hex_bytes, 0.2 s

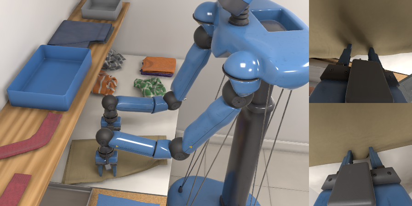R -191 1303 1380, 0 100 -1, -100 0 -1, 51. L -190 1303 1149, 0 100 0, 100 0 0, 52. Base. Camera 2083, 1 62 79, 100 -2 0

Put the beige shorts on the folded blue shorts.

7FF80783380080080075C7FC80483580080080073F800800800
